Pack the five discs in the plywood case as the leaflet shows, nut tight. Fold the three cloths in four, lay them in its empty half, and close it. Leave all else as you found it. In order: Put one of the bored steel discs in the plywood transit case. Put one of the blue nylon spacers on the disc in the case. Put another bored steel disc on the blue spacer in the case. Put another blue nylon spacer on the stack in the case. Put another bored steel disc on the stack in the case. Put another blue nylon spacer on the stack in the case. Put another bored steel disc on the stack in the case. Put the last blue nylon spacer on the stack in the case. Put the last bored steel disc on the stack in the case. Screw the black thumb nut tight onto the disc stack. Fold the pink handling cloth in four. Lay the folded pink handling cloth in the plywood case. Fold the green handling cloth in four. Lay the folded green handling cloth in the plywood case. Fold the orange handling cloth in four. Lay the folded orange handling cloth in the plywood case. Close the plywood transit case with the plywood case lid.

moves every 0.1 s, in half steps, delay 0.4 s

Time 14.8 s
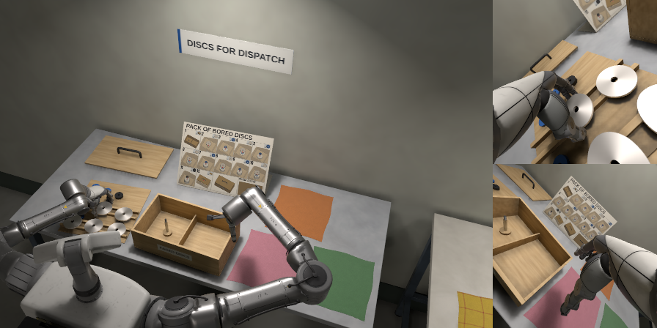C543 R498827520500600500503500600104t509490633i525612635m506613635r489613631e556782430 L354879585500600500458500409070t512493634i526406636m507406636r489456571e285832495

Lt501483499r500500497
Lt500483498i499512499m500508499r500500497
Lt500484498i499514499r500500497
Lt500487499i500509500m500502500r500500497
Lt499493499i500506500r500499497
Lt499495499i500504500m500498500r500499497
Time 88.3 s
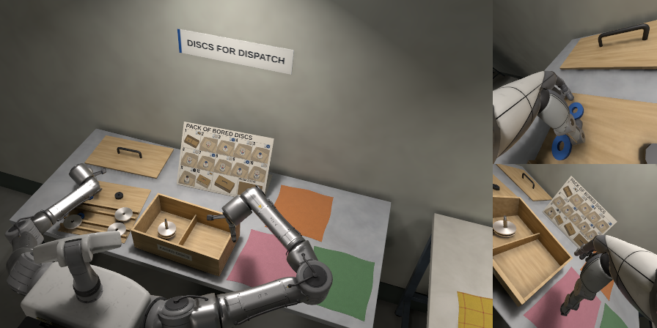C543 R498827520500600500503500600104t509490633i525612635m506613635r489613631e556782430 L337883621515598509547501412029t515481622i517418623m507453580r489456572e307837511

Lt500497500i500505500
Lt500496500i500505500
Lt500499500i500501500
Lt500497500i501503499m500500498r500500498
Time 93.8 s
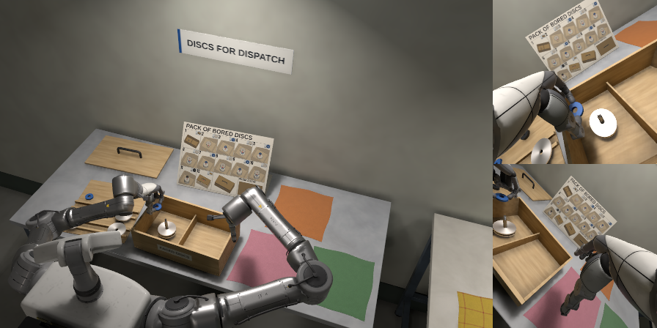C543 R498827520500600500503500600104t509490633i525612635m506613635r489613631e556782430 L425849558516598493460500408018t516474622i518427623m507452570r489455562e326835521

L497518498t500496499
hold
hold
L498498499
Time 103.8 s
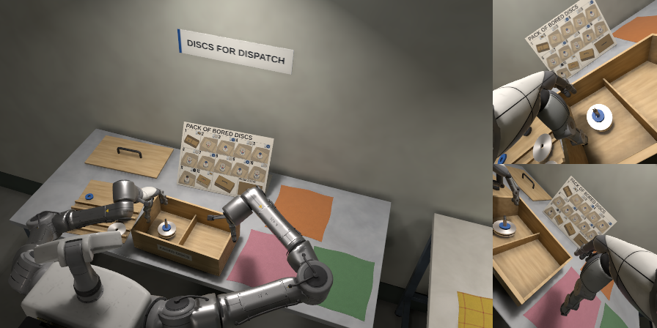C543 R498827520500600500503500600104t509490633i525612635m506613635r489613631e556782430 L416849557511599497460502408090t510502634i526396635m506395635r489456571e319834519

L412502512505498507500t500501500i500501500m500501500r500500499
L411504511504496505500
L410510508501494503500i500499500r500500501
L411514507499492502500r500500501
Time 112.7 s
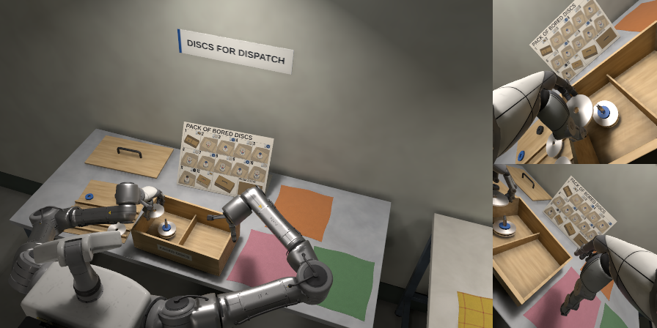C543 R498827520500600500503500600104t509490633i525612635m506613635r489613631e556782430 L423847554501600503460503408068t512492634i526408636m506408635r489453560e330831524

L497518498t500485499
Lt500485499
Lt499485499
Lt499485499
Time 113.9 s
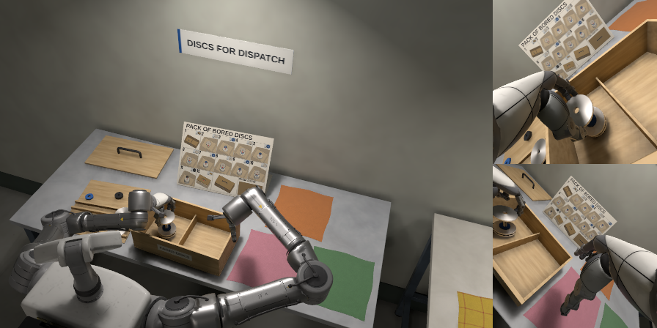C543 R498827520500600500503500600104t509490633i525612635m506613635r489613631e556782430 L429855554501600504460504408068t512492634i526408636m506408635r489453560e334836523

Lt499485499
Lt499485499
L499498497t499485499
L499500497t499485499
L499502497t499485499
L497504498t499485499
L497506498498500499500t499485499
L498508499t499485499
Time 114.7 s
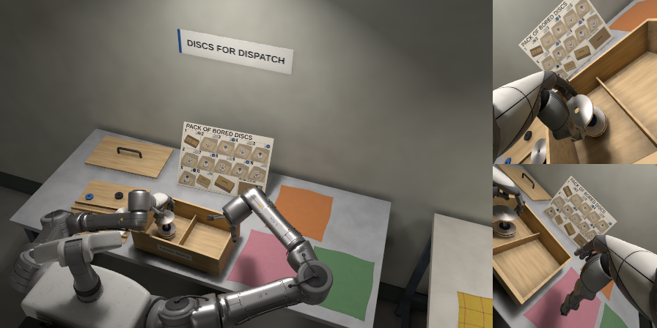C543 R498827520500600500503500600104t509490633i525612635m506613635r489613631e556782430 L429855554501600504460504408068t512492634i526408636m506408635r489453560e334836523

L499508497t499485499
L499508497t499485499
L498508499t499485499
L497508498t499485499
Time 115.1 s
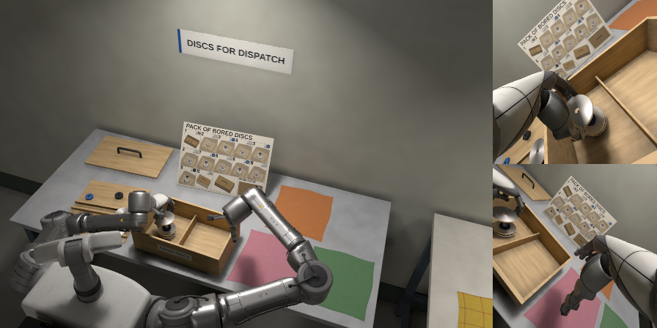C543 R498827520500600500503500600104t509490633i525612635m506613635r489613631e556782430 L429857554501600503460503408068t512492634i526408636m506408635r489453560e333837522

L497508498t499485499
L498508499t499485499
L498508499t499485499
L499508497t499485499
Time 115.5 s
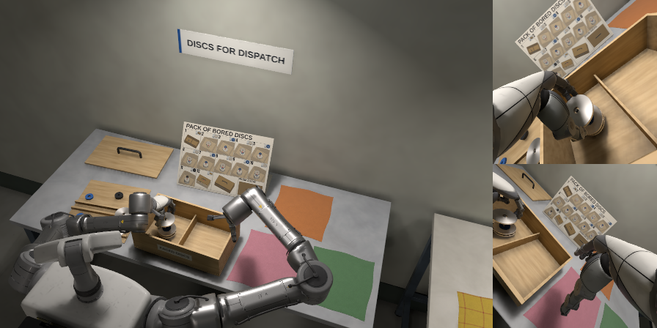C543 R498827520500600500503500600104t509490633i525612635m506613635r489613631e556782430 L429859554501600503460503408068t512492634i526408636m506408635r489453560e333838521

L499508497t499485499
L498508499t499485499
L497510498t499485499
L497508498t499485499
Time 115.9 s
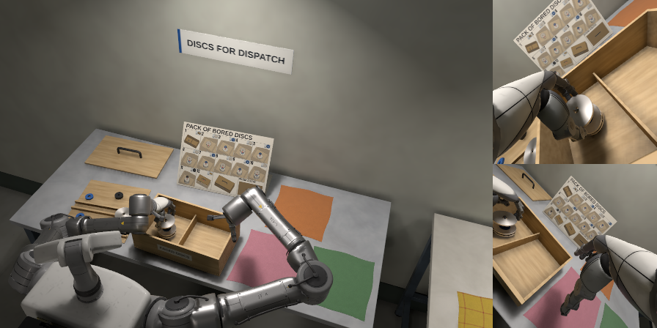C543 R498827520500600500503500600104t509490633i525612635m506613635r489613631e556782430 L429862554501600503460503408068t512492634i526408636m506408635r489453560e333839520

L498508499t499485499
L498508499t499485499
L499508497t499485499
L499508497t499485499
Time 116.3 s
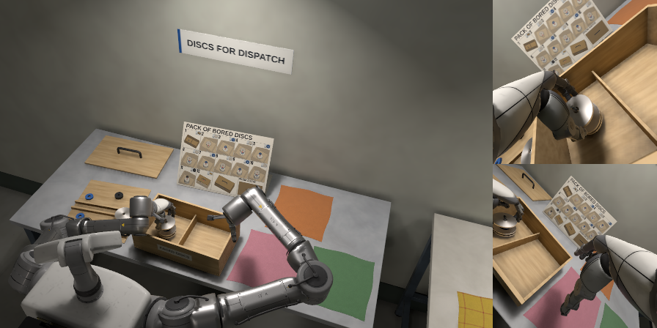C543 R498827520500600500503500600104t509490633i525612635m506613635r489613631e556782430 L429864554501600503460503408068t512492634i526408636m506408635r489453560e332840520

L498508499t499485499
L498508499t499485499i500507499
L498508499t499485499
L497508498t499484499
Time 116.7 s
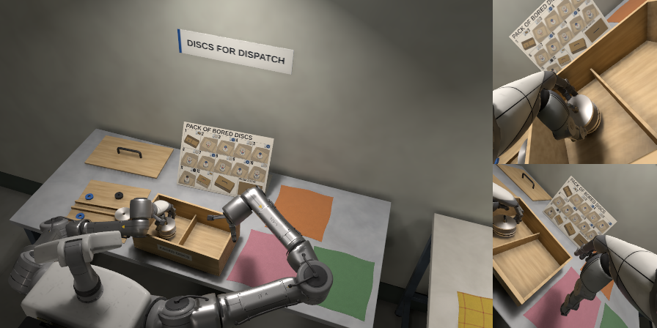C543 R498827520500600500503500600104t509490633i525612635m506613635r489613631e556782430 L429867554501600503460503408068t512492634i526408636m506408635r489453560e332842519

L497506498t499484499i499506500
L498502499t499485499
L498500499t499485499
Lt499485499
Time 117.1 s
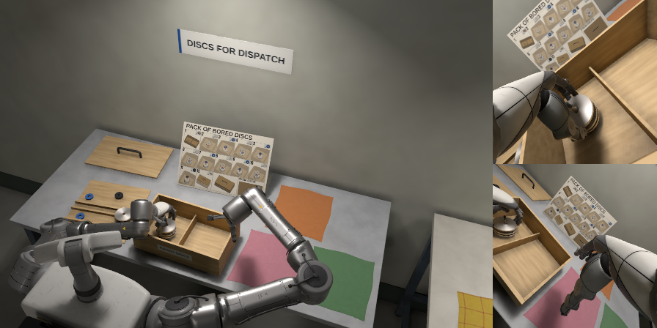C543 R498827520500600500503500600104t509490633i525612635m506613635r489613631e556782430 L429869554501600503460503408068t512492634i526408635m506408635r489453560e332843518

Lt499485499
Lt499485499
Lt499485499
Lt499485499
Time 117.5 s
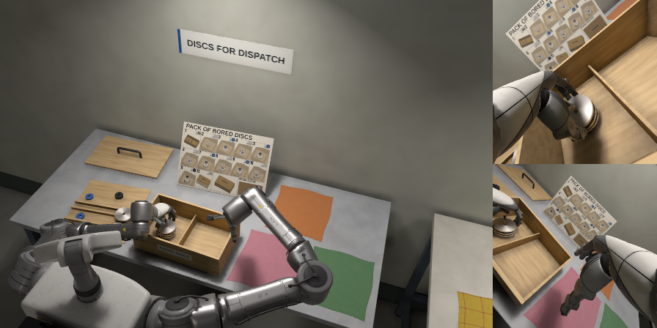C543 R498827520500600500503500600104t509490633i525612635m506613635r489613631e556782430 L429870554501600503460503408068t512492634i526408635m506408635r489453560e332843518

Lt499485499
L499498497t499492500i500503500m500504500
Lt500500501i500501500m500501500
Lt500501500i500499500m500499500
hold
L498498499t500500499i500499500m500499500
Lt500501500i500498500m500499500
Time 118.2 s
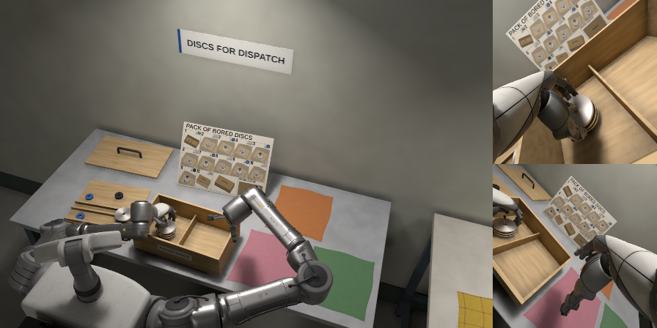C543 R498827520500600500503500600104t509490633i525612635m506613635r489613631e556782430 L429870554501600503460503408069t512492634i526408635m506407635r489453560e332843518

Lt499504500i500495500m500495500
Lt499506500i500493500m500493500r500502505
Lt499504500
Lt500501500r500501506
Lr500501506
hold
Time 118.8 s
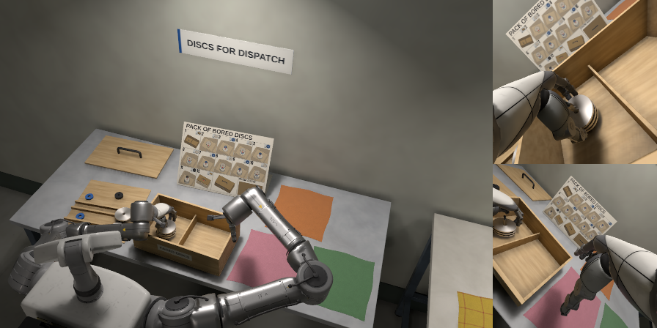C543 R498827520500600500503500600104t509490633i525612635m506613635r489613631e556782430 L429870554501600503460503408077t511497634i526403635m506403635r489453561e332843518

Lr500501503
Lr500501502
hold
hold
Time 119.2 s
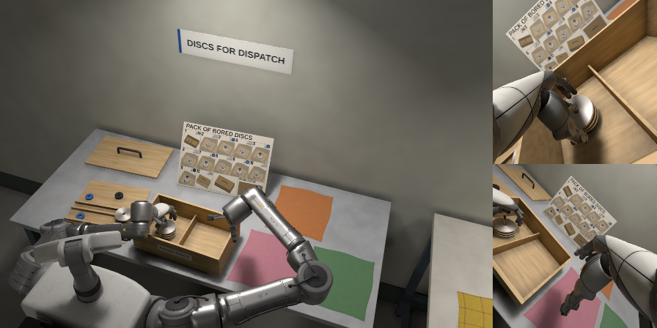C543 R498827520500600500503500600104t509490633i525612635m506613635r489613631e556782430 L429870554501600503460503408084t510499634i526399635m507399635r489456569e332843518

L498492499e499490506
L498480499
L498460499
L498442496
L499430497
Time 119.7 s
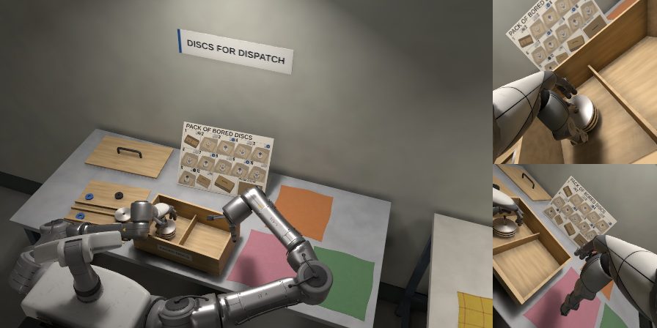C543 R498827520500600500503500600104t509490633i525612635m506613635r489613631e556782430 L429870554501600503460503408084t510499634i526399635m507399635r489457571e332842518

L499428497
L498436499
L498452499
L498470499
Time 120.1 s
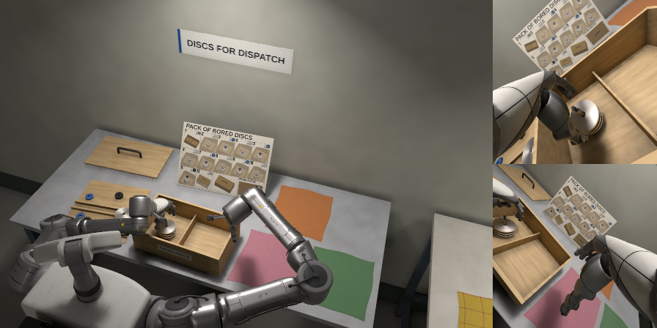C543 R498827520500600500503500600104t509490633i525612635m506613635r489613631e556782430 L429859554502600503460503408084t510499634i526399635m506399635r489457571e333838521

hold
hold
L498498499
hold
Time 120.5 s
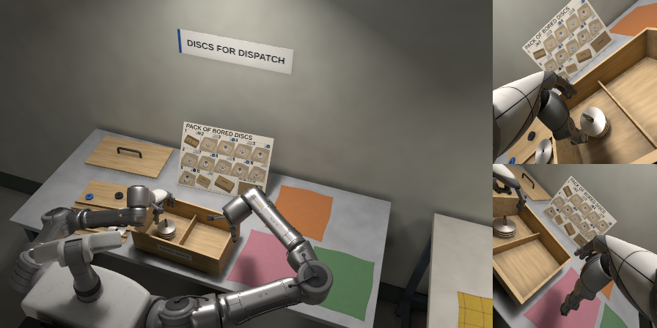C543 R498827520500600500503500600104t509490633i525612635m506613635r489613631e556782430 L429849554502600503460503408084t510499634i526399635m506399635r489457571e335833524

Li499499500m500501500
Lt500503501i497496501m499515497
Lt499507500i494493500m499539482
Lt499509499i493491499m500546461
Lt499508499i494494499m501535456
Li496497499m501514469
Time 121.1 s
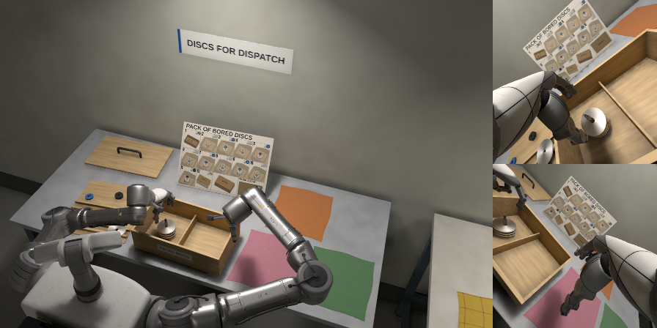C543 R498827520500600500503500600104t509490633i525612635m506613635r489613631e556782430 L429848554501600503460503408083t510500634i525397636m506404635r489457571e335833525

hold
Lm500501493
Lm500500495
L490498501500504500500t501494501i500504501
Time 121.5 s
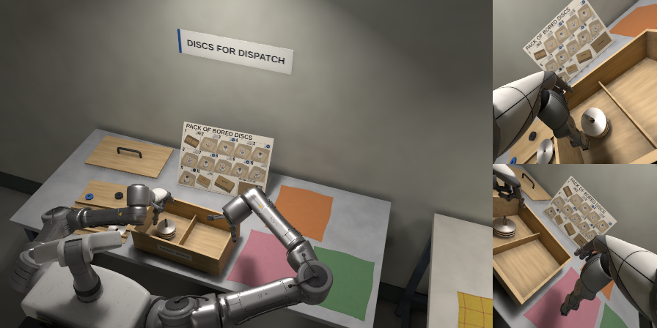C543 R498827520500600500503500600104t509490633i525612635m506613635r489613631e556782430 L429848554501600503460503408073t509510633i517389635m506453588r489457571e335833525

L475496504500508500500t501491501i500507501e466490499
L452496512498514499500t502489500i500509500e438486492
L430496518498522496500t502490500i500506499e411482482
L414496522495528497500t502490498i500505498
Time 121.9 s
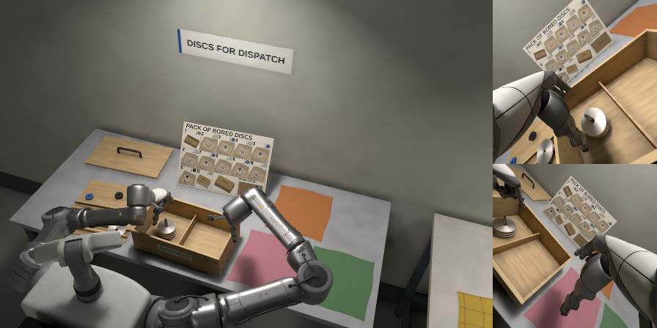C543 R498827520500600500503500600104t509490633i525612635m506613635r489613631e556782430 L428848554501600503459503409071t509509633i516390635m506453580r489457571e334833525

L405496524493530496500t502490495i500505499
L404496526493532496500t503490492i500508496
L407498525495532497500t502492492i500509493
L410502524495532497500i500510490
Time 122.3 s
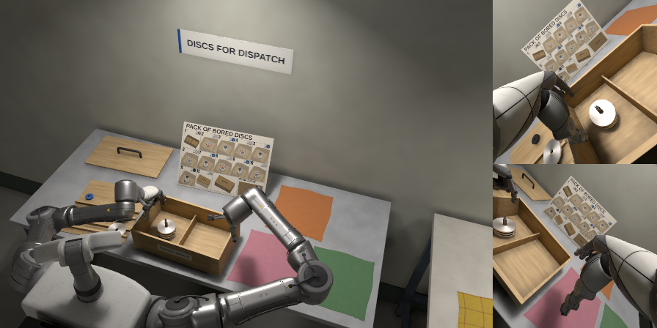C543 R498827520500600500503500600104t509490633i525612635m506613635r489613631e556782430 L415848557503600501446502416051t511495633i516402635m506453580r489457571e317829521

L411506523495532497500t501497496i500504495
L415510520497532498500t501498498i500503497
L420514519497532498500t500498502i500502501r500500499
L423518518496534500500t500502503i500501499r500499500
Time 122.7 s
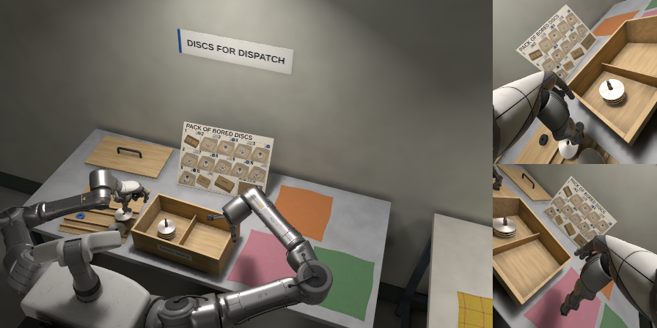C543 R498827520500600500503500600104t509490633i525612635m506613635r489613631e556782430 L396848562504600496428500431034t514483624i516414628m506453580r489457572e296820512

L423518518496534500500t500500499
L423518518496534500500t500498500i500503499r500500499
L423518518496532500500t500500499i500500499r500501500
L424518516496532500500t500499500i500501499
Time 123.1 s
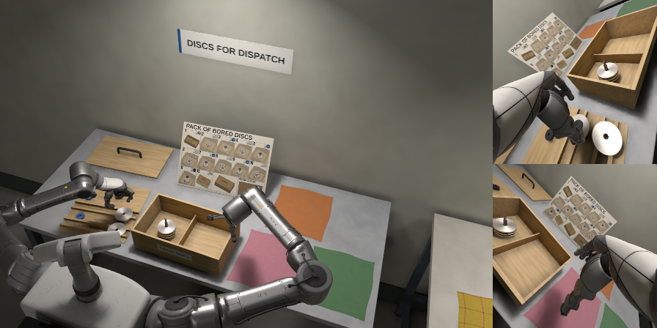C543 R498827520500600500503500600104t509490633i525612635m506613635r489613631e556782430 L378851566504600492413500451031t514482625i516417626m506453580r489457571e285812505

L425516515496534500500t500495499i501504499m500500498r500500499
L425516515496536500500t500500499i500500499m501500500r500499500
L427518516497534501500t500499498i500501499
L426518517496534502500t499503499i499497500m500500501r500500501
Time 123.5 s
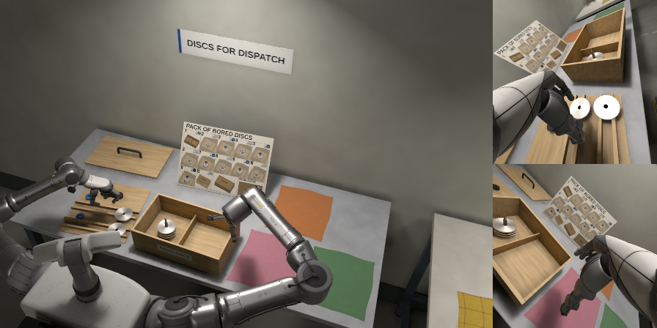C543 R498827520500600500503500600104t509490633i525612635m506613635r489613631e556782430 L362856570503599488404500473030t514481624i517418624m506453580r489457571e282809503

L426518517495534501500
L429524515495532501500t500501500
L437532513496530502500
L456548509498524503500
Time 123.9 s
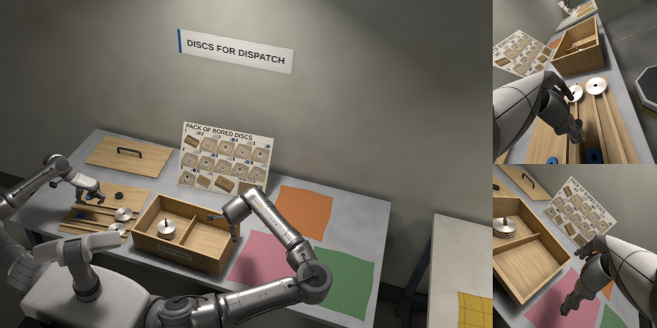C543 R498827520500600500503500600104t509490633i525612635m506613635r489613631e556782430 L346860573501599486400500498028t515480622i517419623m507453580r489456571e283810504

L476564505
L491566499
L498552496
L500532496
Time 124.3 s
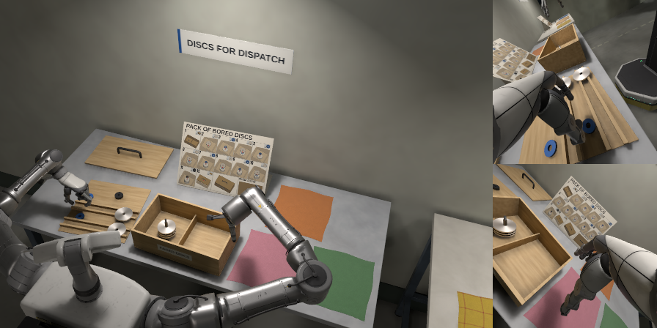C543 R498827520500600500503500600104t509490633i525612635m506613635r489613631e556782430 L332867576498599483402502519030t515481622i516417624m507453580r489456571e289813509

L502514497
hold
L501496498
hold
